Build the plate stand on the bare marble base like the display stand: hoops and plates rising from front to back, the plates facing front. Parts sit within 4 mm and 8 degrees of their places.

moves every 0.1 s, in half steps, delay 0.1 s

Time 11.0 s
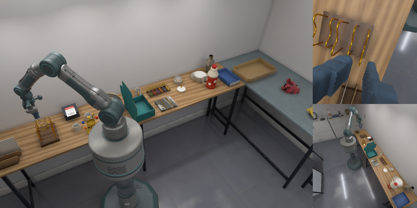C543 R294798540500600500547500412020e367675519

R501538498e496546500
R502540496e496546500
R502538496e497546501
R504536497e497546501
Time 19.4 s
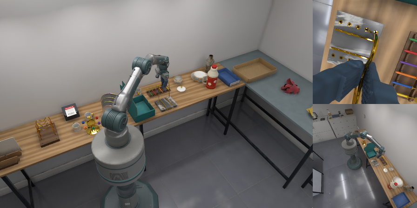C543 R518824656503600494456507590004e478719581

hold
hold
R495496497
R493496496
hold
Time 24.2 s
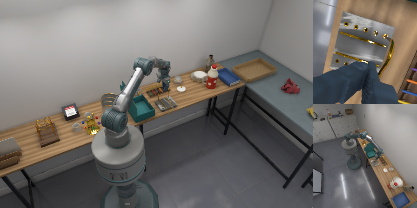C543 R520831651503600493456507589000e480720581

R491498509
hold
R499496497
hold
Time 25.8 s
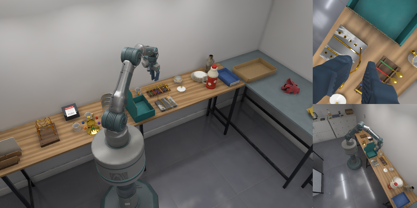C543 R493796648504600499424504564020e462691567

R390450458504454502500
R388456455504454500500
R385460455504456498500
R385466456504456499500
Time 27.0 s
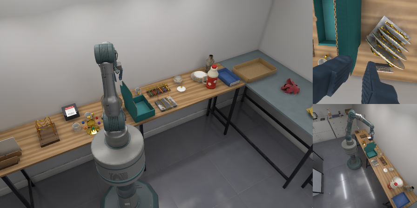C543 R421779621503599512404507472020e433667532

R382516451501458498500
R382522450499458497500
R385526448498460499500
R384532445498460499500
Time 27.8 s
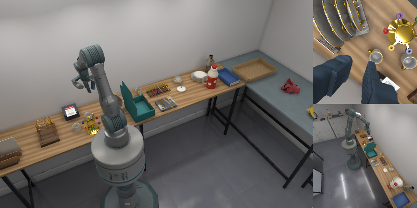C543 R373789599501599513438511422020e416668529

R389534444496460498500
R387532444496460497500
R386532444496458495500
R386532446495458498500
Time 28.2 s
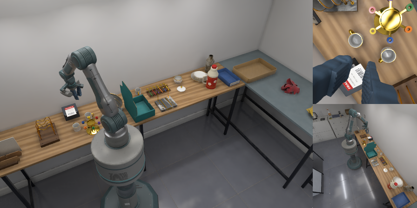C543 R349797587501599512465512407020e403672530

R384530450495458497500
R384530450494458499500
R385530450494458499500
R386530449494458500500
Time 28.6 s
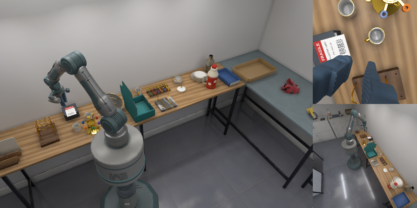C543 R325803576502600509495509401020e388680530

R386530447492458500500
R387534444492458499500
R394542446492458500500
R410548451493464502500
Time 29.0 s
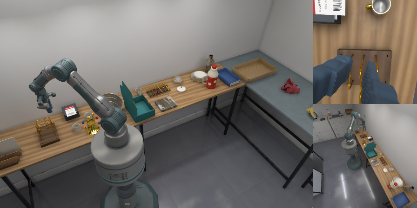C543 R301810565502600504526504403020e372692529

R429550460495470502500
R456544475497482503500
R482534487496492503500
R497516496
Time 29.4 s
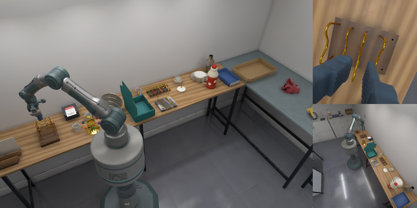C543 R286820556501600501546500411020e360704528

hold
R500498500
hold
hold
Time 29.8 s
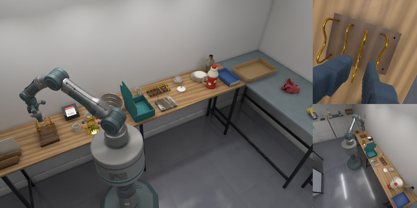C543 R285823556500600500547500412020e359705528

hold
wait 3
R504496497
R506496497
R508496498
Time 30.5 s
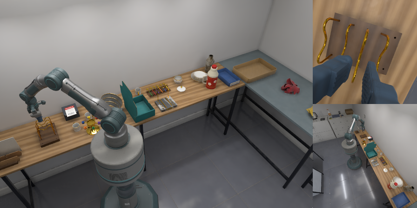C543 R285823556500600500547500412020e359705528

R505498498
hold
hold
R503522499
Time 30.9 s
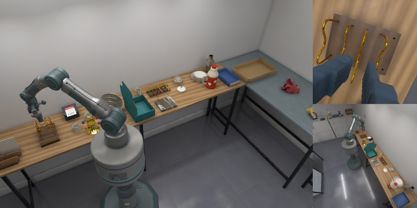C543 R286823556500600500547500412020e360705528

R502548501
R501562503
R501554503
R501538503
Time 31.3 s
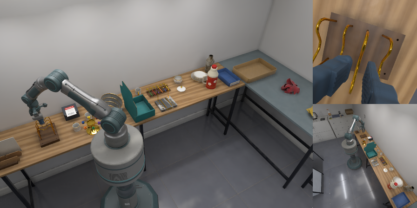C543 R285831557500600500547500412020e357710530

R501524503
R501510503
hold
R501496498
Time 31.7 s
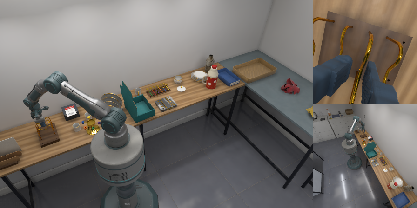C543 R285838558500600500547500412020e355714531

R502496496502500501480
hold
hold
hold
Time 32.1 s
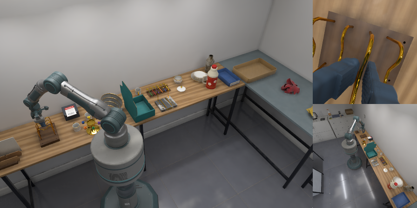C543 R285838558500600500547500412004e355713531

hold
hold
R503472499
R503448499500500500500
R510430503501502498500
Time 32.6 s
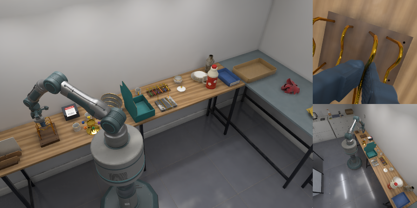C543 R285836558500600500547500412004e355713531

R526426507502506496500
R553422519503512495500
R581420530505520491500
R603424536507526490500
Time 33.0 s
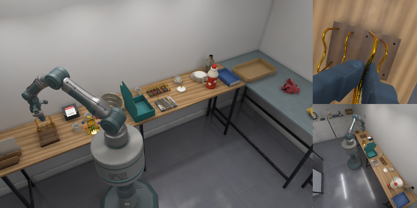C543 R290822560502600501543501410004e362702530

R612428537509528489500
R616434538509528486500
R616436538510530487500
R616438538511532488500
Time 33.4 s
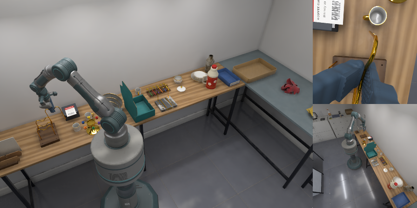C543 R312807568509599506525503403004e376688530

R617438535513532488500
R618438536512534487500
R616436538513534489500
R614436539514536490500
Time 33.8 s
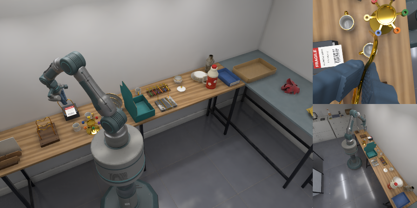C543 R336795576518598510502510401004e391677528

R613434539515536489500
R610434538517538490500
R608434539516538490500
R609434539518538491500
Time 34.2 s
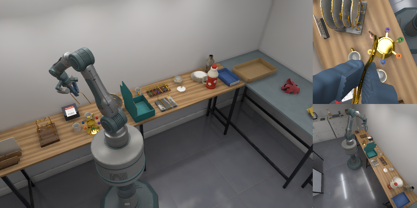C543 R359782585527595514477521405004e405670525

R610434538518540491500
R609438536518542492500
R610440537518542492500
R611444535519542492500
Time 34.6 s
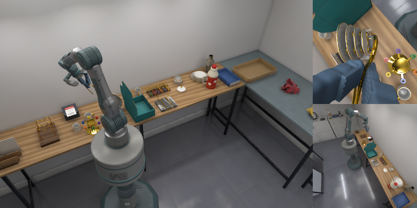C543 R381769593536592516453533418004e416666521

R613448532518544493500
R615454531517544492500
R617460531517544493500
R619470531516544495500
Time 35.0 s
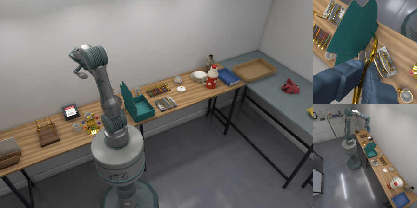C543 R405758600545588515432544441004e425664518

R621478528517546496500
R623490527515546497500
R623500526512544498500
R621510527510544501500
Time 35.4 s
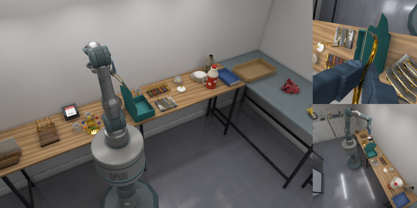C543 R429754606550586508419550471004e430663519

R621518527512544503500
R619528527510544503500
R617534527510544505500
R613542526510544508500
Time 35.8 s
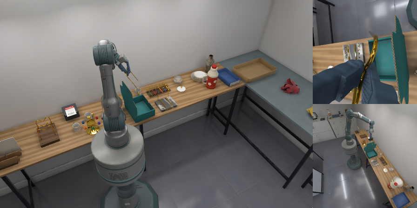C543 R454758612549587498413549501004e434665527

R609546527511544509500
R607550529510542512500
R604554532510542514500
R601558532511544513500
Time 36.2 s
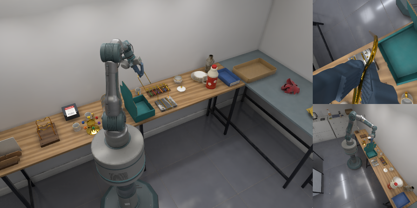C543 R477768619540591489415541532004e442669539

R598560533513544514500
R596562534513542516500
R595564535513540516500
R592568537514540515500
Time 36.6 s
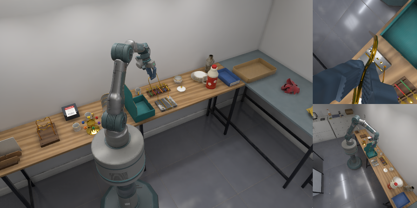C543 R498780626525596486425528560004e456678553

R590572537516540515500
R586578537516538515500
R578580538514536514500
R555580536512528511500
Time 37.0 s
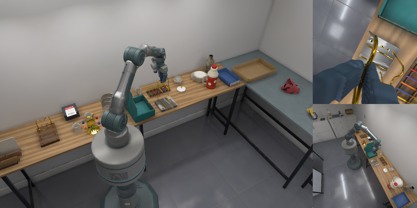C543 R517795634510599490443514581004e471691563

R529576537510518506500
R501578544508510502500
R480584553
R471584555
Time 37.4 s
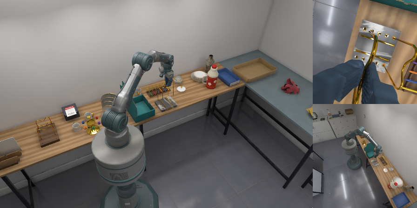C543 R525812642502600495456505590004e481705571

R472576548
R479554534
R486534520
R494512508
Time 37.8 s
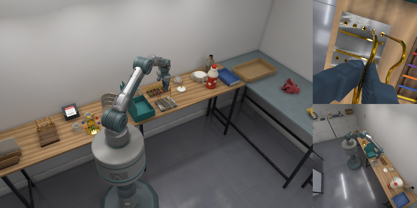C543 R520828652503600495456506590004e480718580

R496502500500500500500
hold
hold
hold
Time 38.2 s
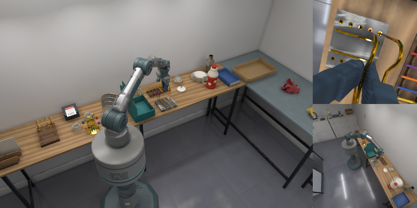C543 R519830654502600495456505590004e480720581

hold
R496496498
R495496497
hold
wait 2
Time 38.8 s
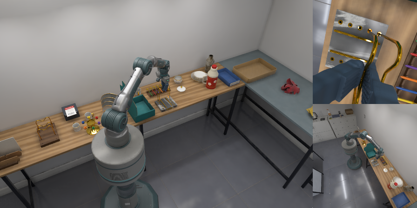C543 R519830654502600495456505590004e480720581

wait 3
R497498496
R497502496502498501500
R497506496
R497508496
R497508496
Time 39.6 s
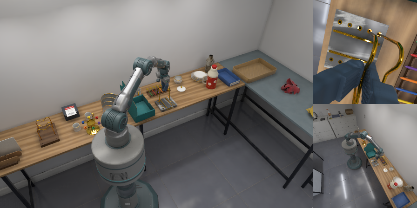C543 R519832654502600496455504589004e480720581

R499508497
R499508497
R499508497
R497508496502500501500
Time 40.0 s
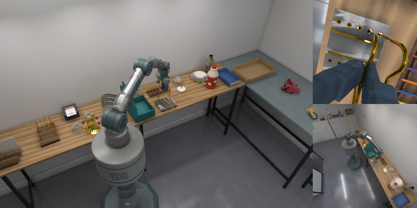C543 R519834654502600496455504589004e480722582

R497508496
R497508496
R498508499500500500500
R498506499
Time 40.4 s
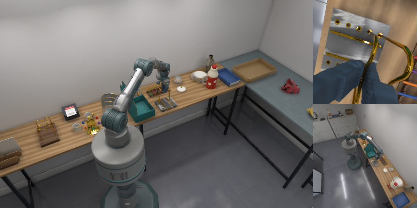C543 R519837653501600497455504589004e481723582

hold
hold
R497498496500500500510
R497498496500500500505
hold
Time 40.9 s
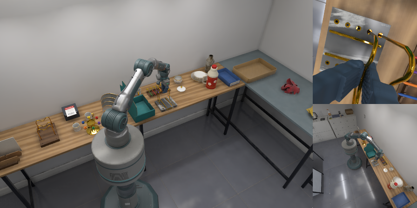C543 R519837653501600496455504589004e481724582

hold
hold
hold
R497476501
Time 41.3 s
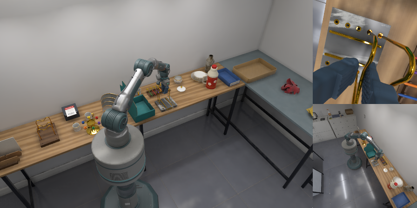C543 R519838653501600496455504589011e481724582

R496454504
R494430504500498500500
R488420496499496502509
R469410486496486503500
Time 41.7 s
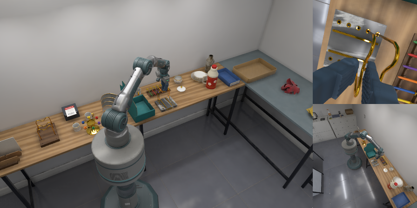C543 R518828654501600496454504589011e480720581

R445406476493476505500
R424408468491468508500
R411414460491462511500
R406420457492460511500
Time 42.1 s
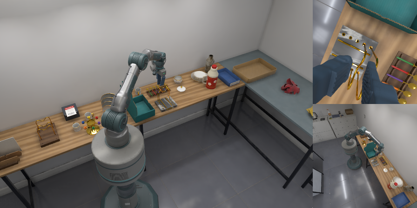C543 R506809649498600492439505579020e473707576

R402426452493458512500
R400432451492458511500
R398438448492458512500
R396442448494458512500
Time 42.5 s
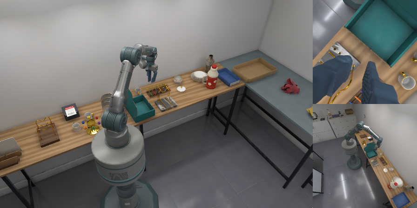C543 R486795640494599486418503557020e463692568

R395448444495456510500
R393452444496456509500
R391458445498456510500
R388464445499456509500
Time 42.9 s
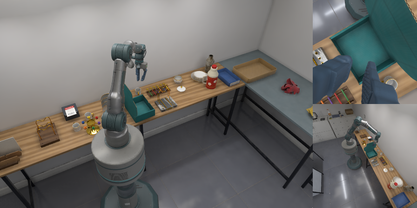C543 R464784629493598482404499529020e452681558

R387470444500456508500
R387476443499456508500
R387482445501456508500
R386490446502456508500
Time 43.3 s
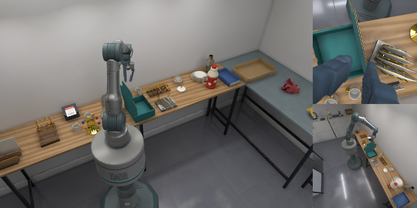C543 R441779617495598480400494497020e442673547

R386498446503458508500
R385504446503458509500
R385510447504456507500
R387516447504456508500
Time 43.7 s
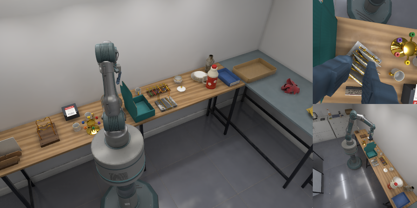C543 R418779607496598481406490466020e433669538

R386522447503458508500
R389526446502460508500
R389530444502460508500
R390534444502460507500
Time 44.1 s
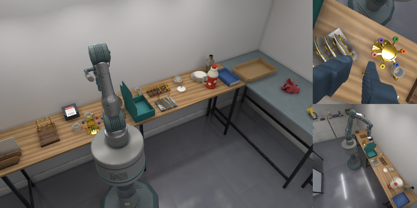C543 R394784596498598483421488440020e426668533

R391536443502460507500
R392538444501458507500
R395538443502458509500
R394538444503458508500
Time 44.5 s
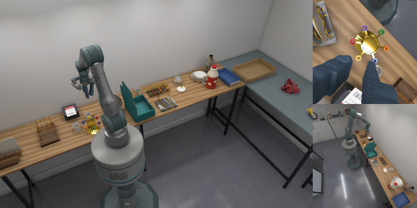C543 R371792584500599484443487419020e416669533

R394538444503458505500
R391538444503458505500
R392538446503458507500
R392536450504458507500
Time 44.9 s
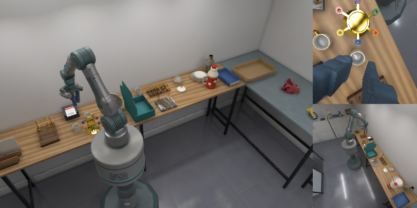C543 R349800573502599486470487405020e403673533

R390534452505458505500
R390534453505456505500
R389534453505456506500
R389536454506458506500
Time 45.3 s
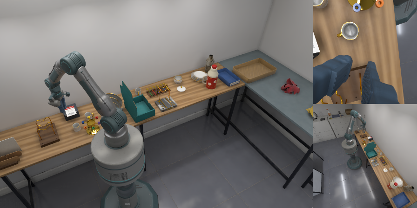C543 R326807563503600491501490400020e388680531

R391538454508458506500
R392542451507458507500
R396546451507460506500
R410552457507466504500
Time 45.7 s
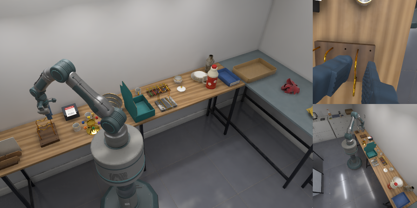C543 R303816553502600496531496405020e373690528

R432554466507474505500
R459544480505484504500
R483532489501492503500
R497516496
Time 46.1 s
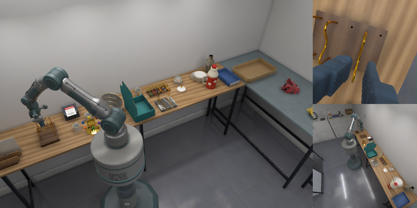C543 R291826547501600500546500411020e361701524

hold
R501498498501500503500
hold
hold
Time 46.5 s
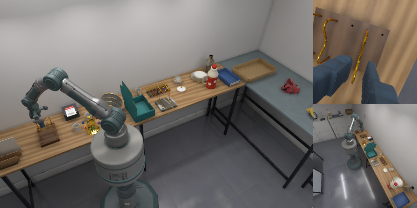C543 R290828547500600500547500412020e360702524

hold
hold
R504498497
R505498498
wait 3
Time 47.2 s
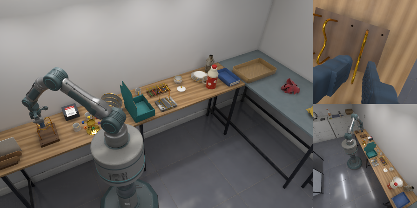C543 R291828547500600500547500412020e360702524

R503524499
R503550499
R502560501
R501550503
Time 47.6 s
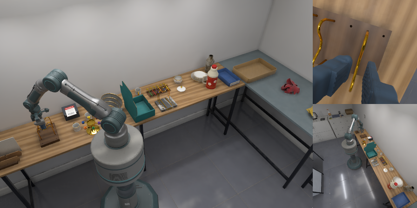C543 R291835547500600500547500412020e358705525

R503536504
R500524504
R499510502
hold
